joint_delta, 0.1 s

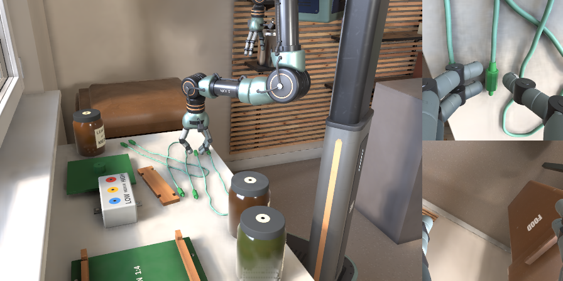R joints -51 146 112 118 -23 -58, 428 -366 254, 0 0 -100, 0 100 0, 126, tips 0 -75 146, 12 74 147, -12 74 147. L joints -18 7 103 9 -83 -134, 324 260 26, 4 -4 -100, 71 70 0, 21, tips 0 19 145, 12 -18 146, -12 -18 146. Torso joints 881. Base. Camera -359 1209 604, 50 -76 -42, -84 -55 1

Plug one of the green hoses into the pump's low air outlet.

L500500498499501500501t500500500i500500500m500500500
